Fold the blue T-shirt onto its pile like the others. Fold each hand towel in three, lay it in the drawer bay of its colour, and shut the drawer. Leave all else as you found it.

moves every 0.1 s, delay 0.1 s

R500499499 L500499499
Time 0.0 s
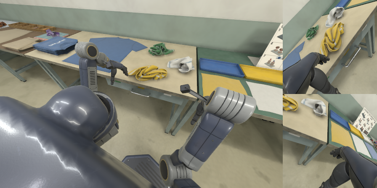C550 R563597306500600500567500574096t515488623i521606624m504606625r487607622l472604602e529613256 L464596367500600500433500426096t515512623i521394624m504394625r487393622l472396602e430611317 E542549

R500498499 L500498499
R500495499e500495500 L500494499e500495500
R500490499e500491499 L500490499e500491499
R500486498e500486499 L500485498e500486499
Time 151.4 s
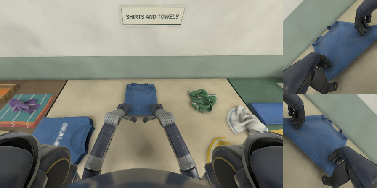C555 R520665325499600507482493598050t515515624i521579626m504580625r487580621l472582609e553631224 L472665325502600507482507402050t515486624i521421625m504421625r487420622l473418609e442630223 E500554

L500502500
R500502499i500500499 L500502499
R500502500 L500502499
Rm499500500
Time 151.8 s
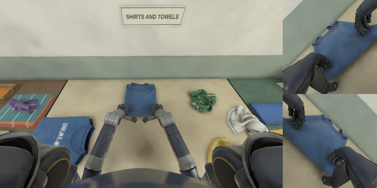C555 R520666325499600507482493598050t515515624i521579625m505580625r487580621l472582609e553631224 L472666325502600507482507402050t515486624i521421625m504421625r487420622l473418609e442630223 E500554

R500502499 Li501499500
L500502499
Ri500501501
Lm499499501
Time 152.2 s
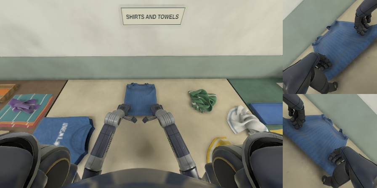C555 R520666325499600507482493598050t515515624i521579625m504579625r487580621l472582609e553631224 L472666325502600507482508402050t515486624i521421625m504421625r487420622l473418609e442630223 E500554

Li500499500
L500501500r500499500
Rr501501500
R500501501t500508500i500492500m500492500r500492500l500493500 Lt500492500i500508500m500508500r500509500l500507500
R500501502t500512500i500488500m500488500r500488500l500489500 L500501502t500488500i500512500m500512500r500512500l500511500
R500501503t500504500i500495500m500495500r500494500l500494500 L500501503t500499500i500502500m500502500r500506500l500506500
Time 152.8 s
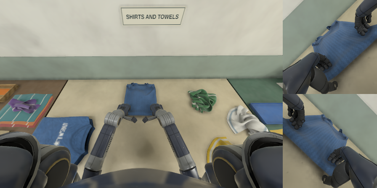C555 R520666325499600508482492598042t515519624i521575626m504575625r488575622l472578610e553631224 L472666326502600508482508402042t515482624i521425625m504425626r487425622l473423609e442630223 E500554

R500501503t500505499i500497499m500499500r500495500l500494500 L500501503t500494499i500503499m500502499r500505500l500505500
R500501502t501511497i500494498m500497499r500496500l500495500 L500501502t501488498i500506499m500503499r500505500l500505500
Rt501518496i500491498m500496499r500496500 Lt501481496i500509498m500505499
R500501500 Li500508499m500504500
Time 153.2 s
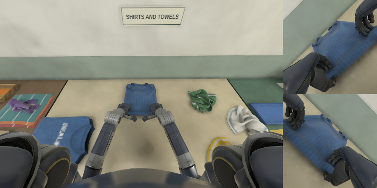C555 R520666327499600507482493598024t516529623i521568624m504569624r488567621l472569610e552631226 L472666327502600507482508402024t516471623i521432625m504431624r487432622l472431609e442631225 E500554

Rt500509498i500494499m500497500r500498500l500498500 Lt501491498i500507499m500504500r500504500l500503500
Rt500505499i500495500m500496500r500497500l500497500 Lt500494498m500504499r500504500l500503500
Rt500504499i499495499r500497500l500497500 Lt500495499i500506499m500504499r500504500l500504500
Rt500503500m500497500r500497500l500497500 Lt499499500i500504499m500503500r500504500
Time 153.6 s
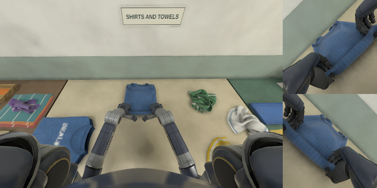C555 R520666327499600507482493598011t516539621i521563624m504566624r488564621l472566610e552631226 L472666327502600507482508402011t517461621i521436624m504435624r487436622l472435609e442631225 E500554

Rt499500501i500497500r500497500l500497500 Lt499502501i500502500m500501501l500502500
R500502499t500503499i500495499m500497499r500497500 L500501499t499498499i499504499m500503500r500503499l500502500
R500502501t500507498i500493499m500496500r500497500l500498500 L501502501t500492497i499507498m500504499
R500502502t500508497m500496499l500498500 L501502503t500491497r500503500l500502500
R500502503m500496499r500498500 L500502503
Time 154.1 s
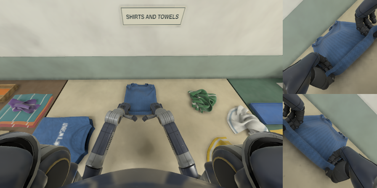C555 R520666327499600507482492598009t516539622i521561624m504564624r488561622l472563610e552631226 L473666327502600507482508402009t517462621i521438624m504438624r487439622l472438609e442631225 E500554

R500502502t500508497i500493498m500496499r500498500l501498500 L500502502i500506499
R500502501
Rt500509497 Lt500493498m500502500
R500503500r500499500 Lt500492498m500503500r500501500l500501500
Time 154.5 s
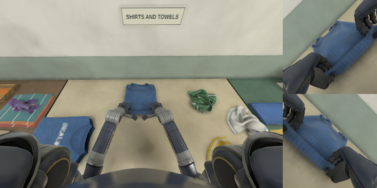C555 R519666329499600507482493598007t516539622i521560624m504562624r487559622l473560610e552632228 L473666329502600507482507402006t517461622i521439624m504439624r487441622l472440609e443631227 E500554

Li500506499
Rr500499500 Lt500491497i500507498r500502500l500502500
Rl500499500 Lm501503499
Li500507498m501504499
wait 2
Lt500490497r501502499
R500499500t501512496i500493498m501496499 L500499500499499501500t500488496i499509497m500504498l500501500
R500492501499500500500i500492498 L499493501
R500483503498500500500t500512496r500498500 L499483503498500501500t500488495m500505498r500502500
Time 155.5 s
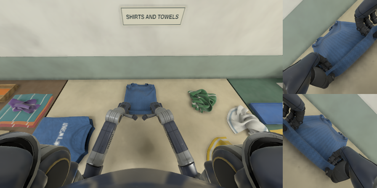C555 R519666328499600507482493598007t517539622i521560624m504561624r487558622l473559610e552632228 L473666329501600507482507402005t517460622i521440625m504440625r488443622l472442609e443631227 E500554

R500474505497500500500t500512495i499491497m500496499l500499500 L499473504497500501500i500510497
R500468506497500499500t500513495i499491497m500496499r500498500 L500469505497500501500
R501466507498500499500 L501468506497500501500
R500467509498500500500 L501468508t500488496l500501500
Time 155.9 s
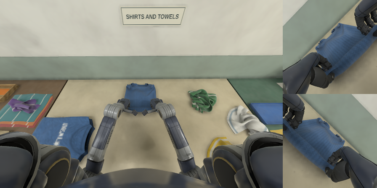C555 R520656330500600503483497598005t517540622i521559625m504560624r487557622l473558610e552633236 L472656330500600503482503402004t517459622i521440625m504441624r488444622l472442609e443633234 E500554

R500468510497500500500m500496499r500498499l500499500 L501468511498500500500
R499468511497500499500 L501468512497500500500
R499469511497500499500i499490497 L500468513497500501500t500487495i499511496m500505498r500502500
R499469510497500500500t500514495 L500468512497500501500
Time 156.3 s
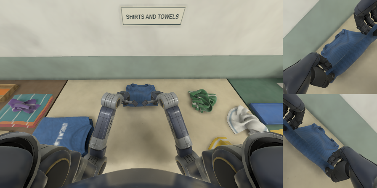C555 R520641335500600500483500598005t517540622i521559625m504559625r487556622l473557610e551633251 L473642335499600500482499402004t517459622i521440625m504441625r488444622l472443609e444634250 E500554

R500469510497500500500 L500468510497500500500
R500468509497500499500m500496499l500499500 L500468507497500500500
R499467506t501515494i500489496m500495498r500498500 L501467505
R499467504498500500500 L501466504498500501500
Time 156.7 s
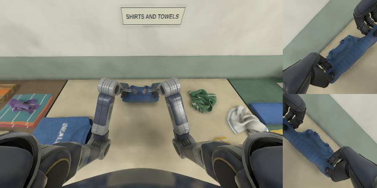C555 R519627339501600495483505598005t516540623i520559625m504559625r487556622l473557610e550630269 L473628339499600495482495402004t517459622i520440625m504441625r488445622l472443609e446630267 E500554

R499466503497500500500 L500466503497500501500
R500472502 L501471503e500484532
R500482501499500500500 L501481502499500500500e491488522
R499487501e504491514 L501487501e481489518
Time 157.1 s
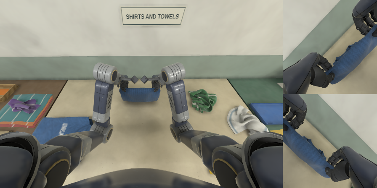C555 R519614341501600492483508598004t517540623i521559625m504559625r487555622l473556610e548623283 L473614341498600492482492402004t517459622i520440625m504441625r488445622l472443609e448624282 E500554

R495483503502499501500e527484523 L503485502501501499500e465483522
R498487501501499501500e553475528 L501488501500500499500e448476523
R504496498497501499500e550476520 L498495498498499500500e455477517
R505497497e524485512 L498496497e479486510
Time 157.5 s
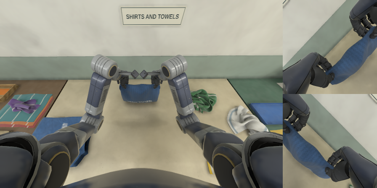C555 R518607342501600493482507598004t517540623i521559625m504559625r487555622l473556610e560616292 L474608342498600492482492402004t517459622i520440625m504441625r488445622l472443609e433616292 E500554

R501489498e511486512 L500489499499500500500e491487511
R500477500499499500500e521469522 L500478500498500500500e480470521
R501469502498500500500e530453529 L500470502498500500500e471455527
R502467502497500500500e527449526 L499468502498500500500e473451525
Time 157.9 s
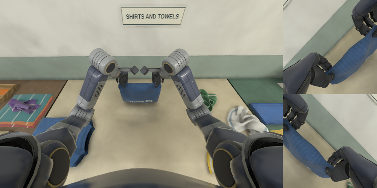C555 R519603342502599490482510598004t517539623i521559625m504559625r487555622l473556610e570607299 L473603342497599489483489402004t517459622i520440625m504441625r488445622l472443609e424607299 E500554

R501468501497500500500e519454520 L500468501498500500500e480454519
R500473501e511464513 L500473500498500500500e488464513
R500481500499500500500e506477508 L500481499e493476508
R500491499e503489504 L500490499e496488504
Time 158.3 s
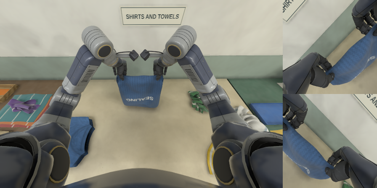C555 R519590342502599487483514598004t517539623i521559625m504559625r487555622l473556610e578587308 L473590343497599486483486402004t517459622i520440625m504441625r488445622l472443609e415587307 E500554

R500497499
hold
hold
hold
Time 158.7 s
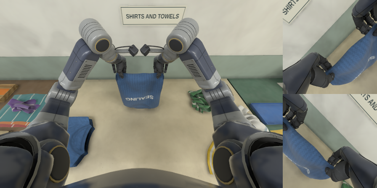C555 R519587343502599486483514597004t517539623i521559625m504559625r487555622l473556610e579584309 L473587343497599486483486403004t517459622i520440625m504441625r488445622l472443609e414584308 E500554

hold
hold
hold
R500495499e500496500 L500495499e500496500
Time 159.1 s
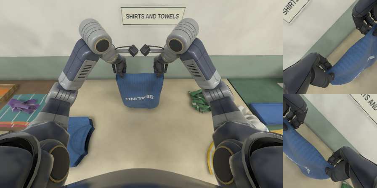C555 R519587343502599486483514597004t517539623i521559625m504559625r487555622l473556610e579584309 L473587343497599486483486403004t517459622i520440625m504441625r488445622l472443609e414584308 E500554

R500487499e500488500 L500487499e500488500
R500480499e499481500 L500479498e501481501
R500475498e499477501 L500475498e501477502
R500475498e499477502 L500475498e501477502
